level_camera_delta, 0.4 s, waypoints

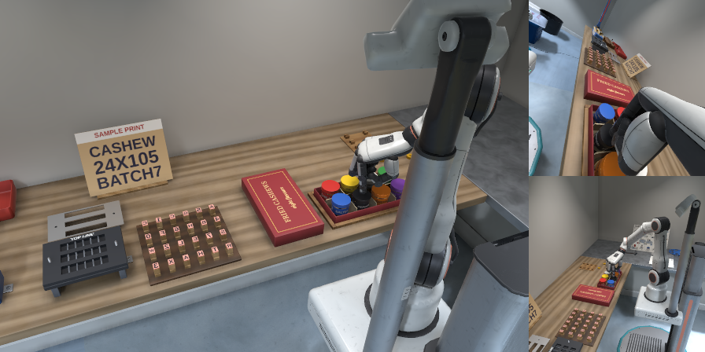R 299 830 1027, -14 99 2, -98 -14 15, 0, tips 30 63 114, 24 69 177, 9 62 106, -15 57 94, -31 55 85. Camera 914, 0 61 79, 100 -1 0

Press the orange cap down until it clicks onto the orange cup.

R545490520500501500500t500500500i500500500m500500500r500500501l500500500
